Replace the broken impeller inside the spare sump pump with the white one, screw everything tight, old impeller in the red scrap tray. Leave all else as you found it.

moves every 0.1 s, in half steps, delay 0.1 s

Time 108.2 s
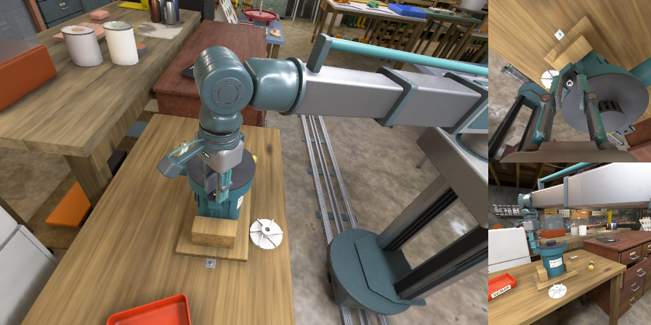C544 R495594327500600500428500569018e519540334

hold
hold
hold
hold
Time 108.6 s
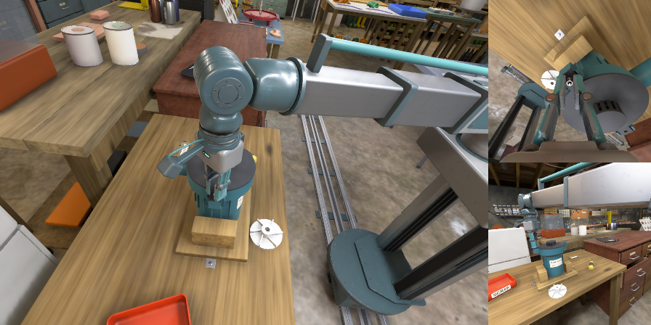C544 R495594327500600500428500569011e519540334

R500500500500500500504
hold
hold
hold
hold
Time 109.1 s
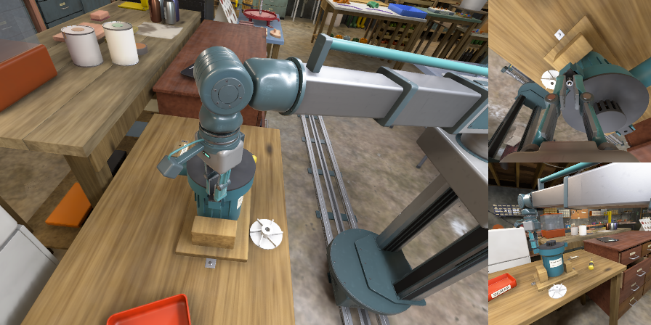C544 R495594327500600500428500569010e519540334

hold
R500498500500480500500
R500498500500462500500
R500496500500446500500
R500492500500446500500
R500480500500460500500
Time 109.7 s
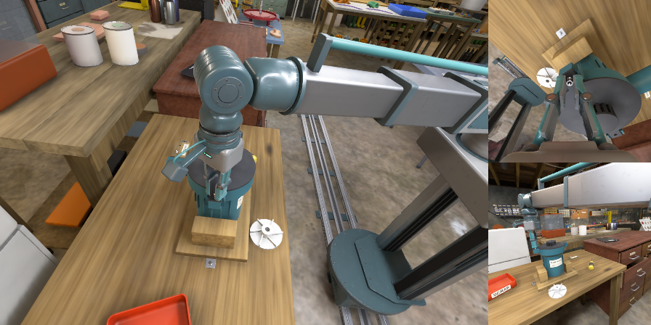C544 R495593327499600500415500552010e519539334

R499464502
R496440510
R490420522500504500500
R477418554501512498500
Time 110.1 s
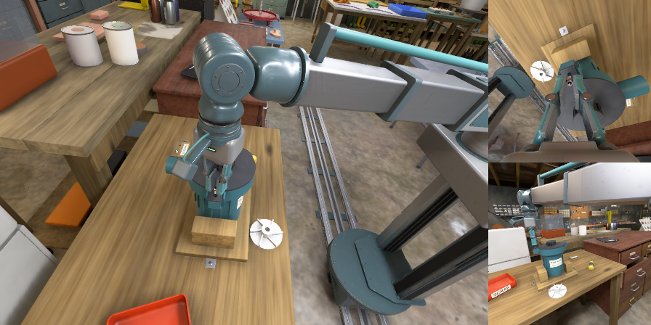C544 R494588327499600500409499541010e519535334

R464432586499520497500
R453466610498526499500
R448498621500528500500
R447528623502530501500
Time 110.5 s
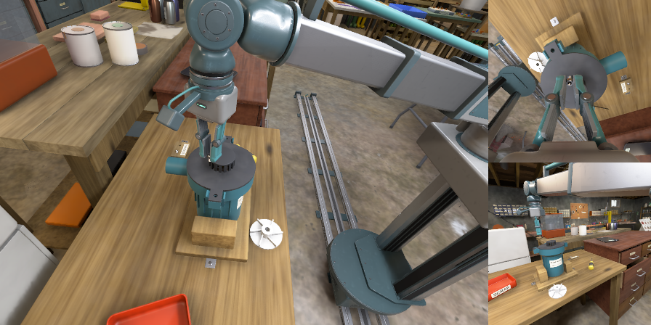C544 R489576339500600500413501549010e513525345

R447546620502528501500
R449560617500528500500
R451568614500528500500
R454570613500528500500
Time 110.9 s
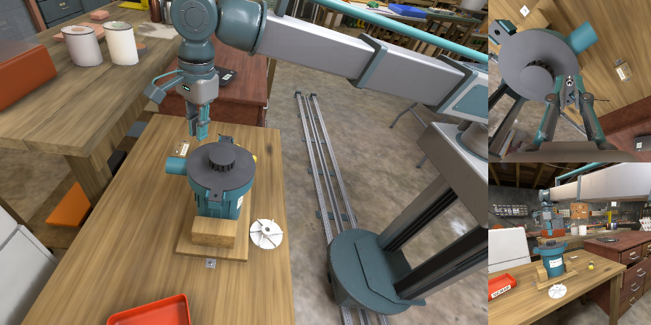C544 R481583360500600500422500563010e505530363

R452574612502528501500
R453576610502526501500
R454578608502526501500
R454578608500526500500
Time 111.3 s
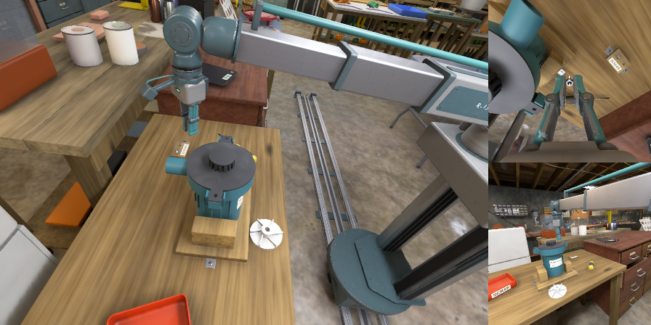C544 R472597382500600500435500576010e496544384

R454580608500526500500
R454580608500526500500
R454580608502526501500
R454578608502526501500
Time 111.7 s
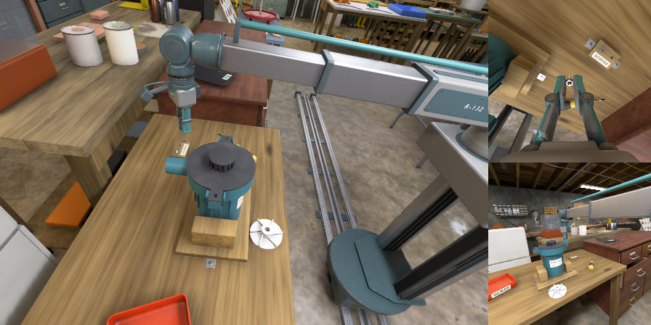C544 R464610400500600499448501585010e488556400

R454580606500526500500
R458580599500524500500
R463582588500522500500
R475580562
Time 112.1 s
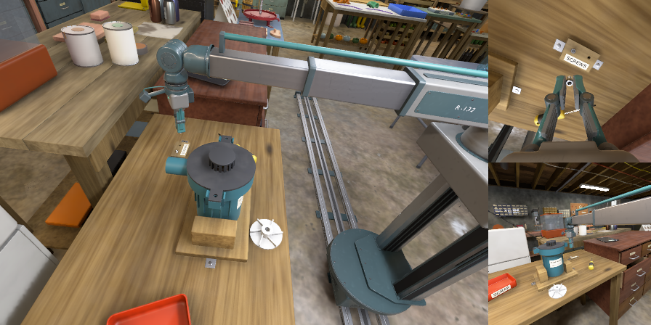C544 R457622416500600499460501591010e482565413

R485580535502508501500
R494570513
R498556503
R500532500
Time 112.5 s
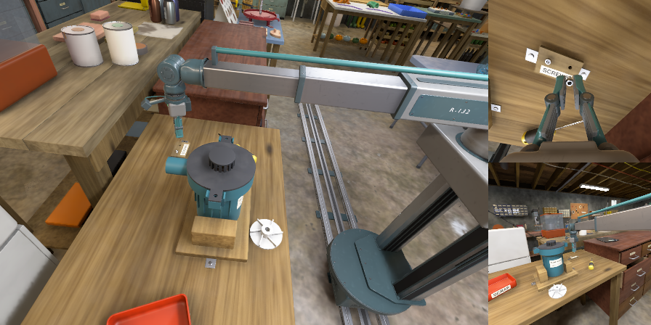C544 R454637424500600500466500594010e478579420

R500514500
hold
hold
hold
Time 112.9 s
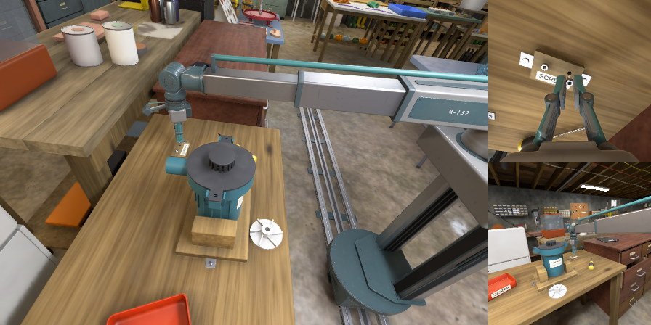C544 R454640424500600500466500594011e478581420

R500504500
R500508500
R500512500
R500514500
R500514500
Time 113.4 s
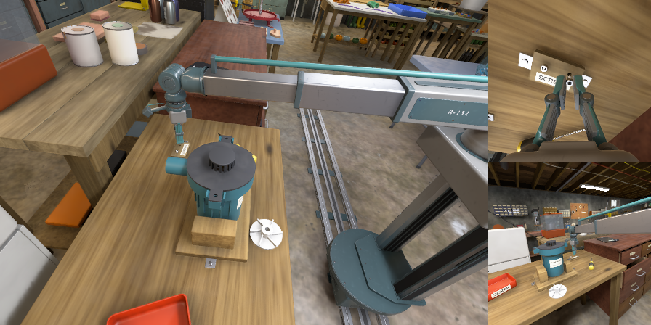C544 R454641424500600500466500594011e478582420

R500514500
R500514500
R500514500
R500514500
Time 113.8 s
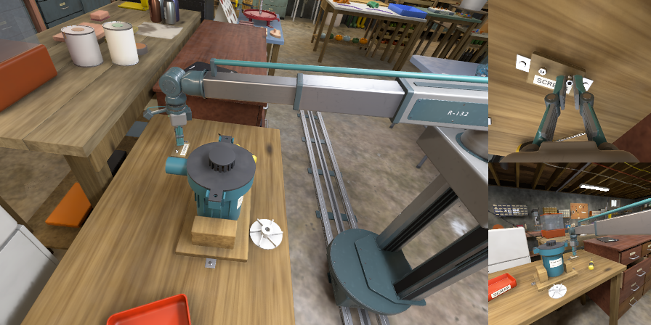C544 R454644424500600500466500594011e478585420

R500514500
R500512500
R500508500
R500500500
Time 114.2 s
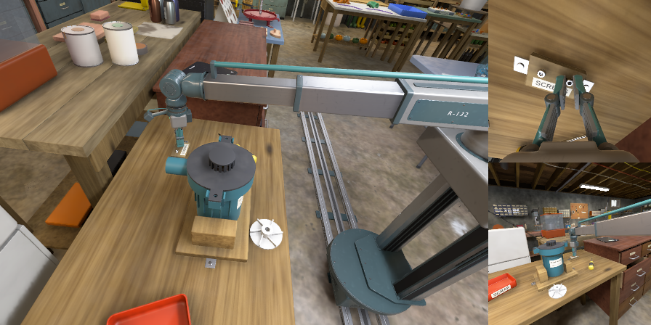C544 R454646424500600500466500594011e478586420

hold
hold
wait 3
R500500500500500500511
hold
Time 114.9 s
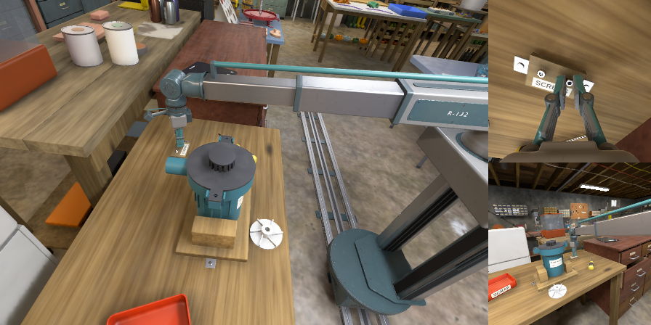C544 R454646424500600500466500594011e478586420

hold
hold
hold
hold
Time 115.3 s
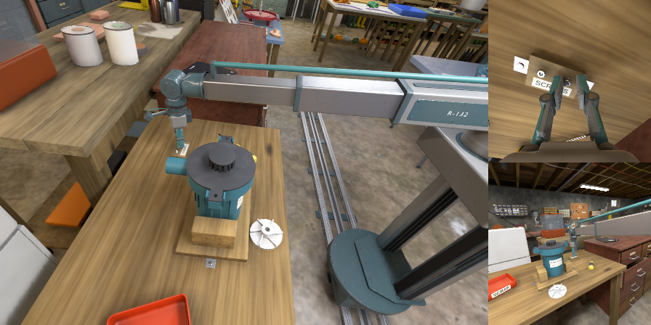C544 R454646424500600500466500594022e478586420

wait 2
R500482500500502500540
R501460498500500500540
R506428490498500503540
R515406476496500507540
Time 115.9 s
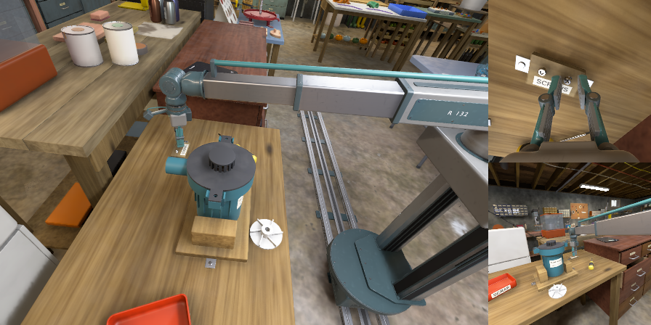C544 R454642424500600500466500594033e479581420

R529392455494500513537
R543388437493498519500
R550390425492498523500
R552392422491498525500
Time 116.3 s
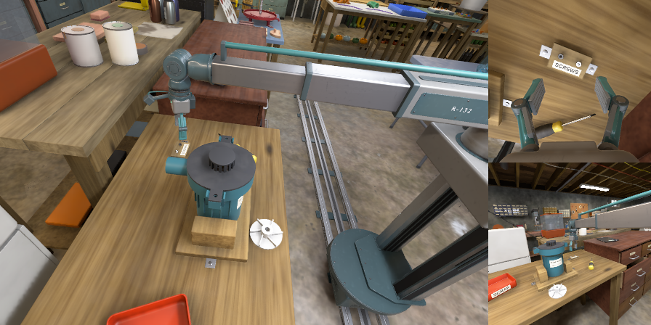C544 R459624416492600497465500594076e490564413

R553394420488498526500
R554396416488498526500
R557398415488498526500
R559402412488498526500
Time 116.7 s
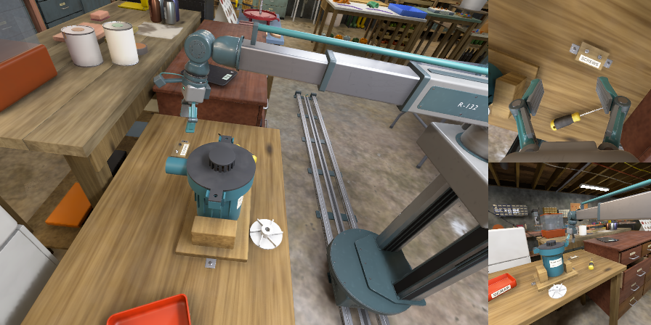C544 R468606402477597491464500593076e508550403

R562408407488496526500
R565416402490496527500
R569428397490498527500
R572438392488498526500
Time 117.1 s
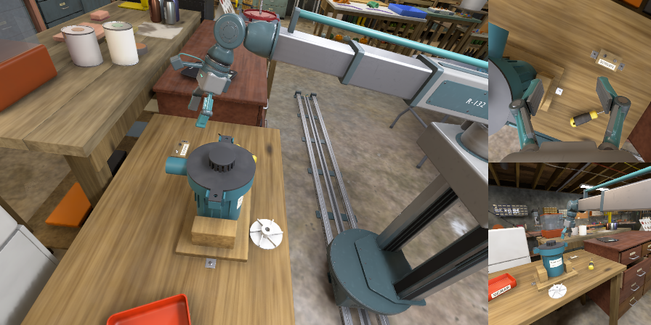C544 R477592389464592485463501593076e522542395

R576452389488498526500
R577460388489498524500
R576470389489498524500
R569476397490498522500
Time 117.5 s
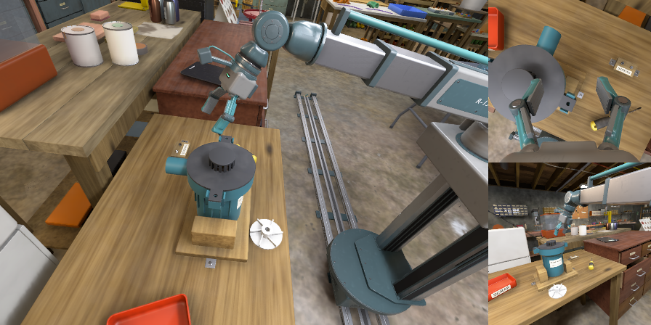C544 R491581367449584479462500592076e547538378

R554482419491498518500
R538486441494498513500
R520492468
hold
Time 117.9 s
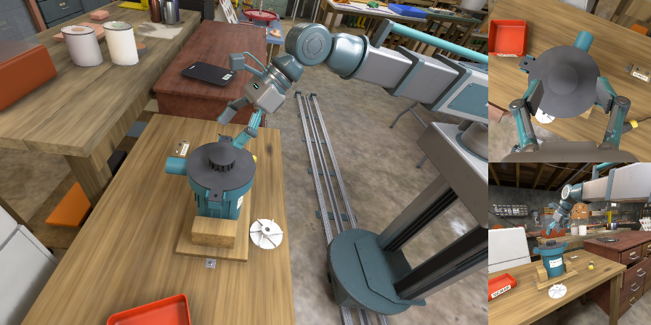C544 R500578354441577475461500592076e558539370

hold
R500500500
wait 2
R497516498
R490534496
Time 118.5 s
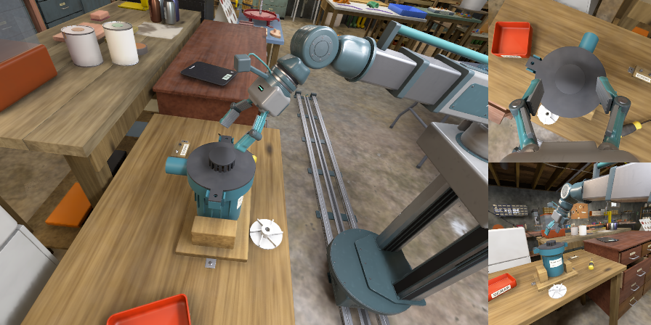C544 R501578353441577475461500592076e559539370

R484558492
R478572490
R479566492
R485552493
